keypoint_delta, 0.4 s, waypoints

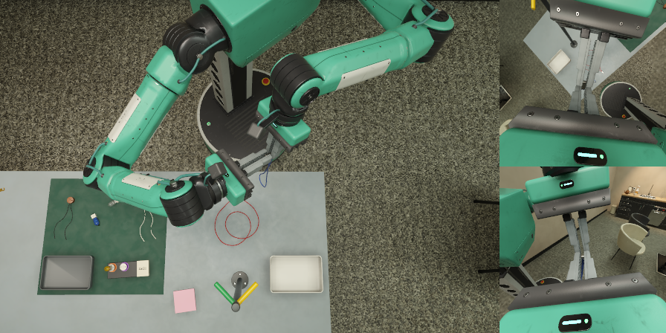R 38 740 175, 79 32 53, 60 -21 -77, 7. L 59 742 191, -13 92 -36, -60 22 77, 7. Camera 1325, 1 98 20, 100 -1 0

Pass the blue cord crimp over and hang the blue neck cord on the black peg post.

R501500499502498496494501507 L500500500476509529522492470
